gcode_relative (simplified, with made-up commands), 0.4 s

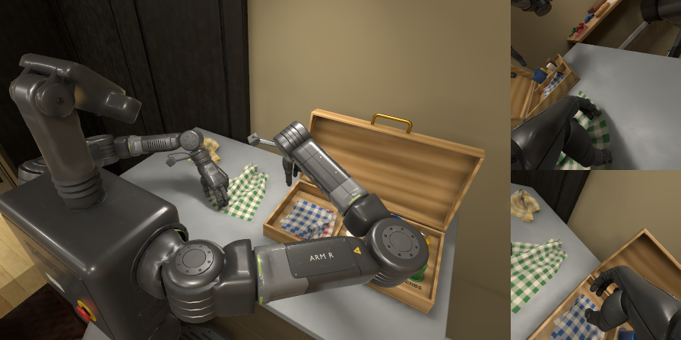R 482 -169 173, 0 0 -100, 97 25 0, 30, tips 15 24 124, 24 70 125, 6 69 125, -10 40 66, -21 39 59. L 408 83 15, 0 0 -100, 21 98 0, 63, tips 15 -8 125, 24 -86 125, 6 -86 125, -10 -40 66, -21 -39 60. Base. Camera -138 -441 724, 66 43 -62, 53 -85 -1

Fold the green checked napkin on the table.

T1 G91 G1 X-2.9 Y6.3 Z-2.2 A0.0 B0.1 C3.6 S38.4
T1 M100 (thumb) 0.2 -3.7 0.3
T1 M100 (index) -0.2 4.2 -0.4
T1 M100 (middle) 0.0 5.1 0.0
T2 G91 G1 X0.2 Y0.3 Z4.0 A0.0 B0.0 C0.0 S63.6
